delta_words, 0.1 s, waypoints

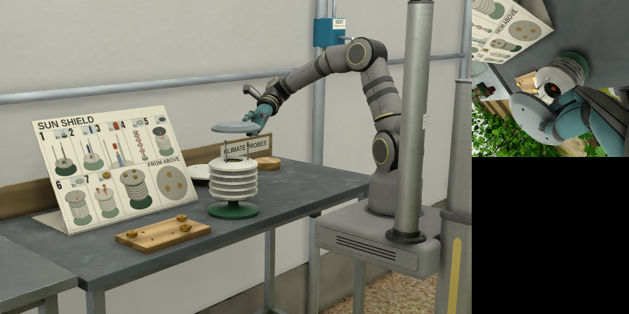R 25 274 1631, -42 -19 -89, -11 98 -15, 0, tips 13 33 104, 19 44 104, 5 43 104. Base. Camera 1355, 0 22 98, 100 0 0

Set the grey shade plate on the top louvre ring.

R left 8 down 31 away 3 tipaway 1 ccw 1 tipleft 1t500513495i499495498m499496498 B500499500
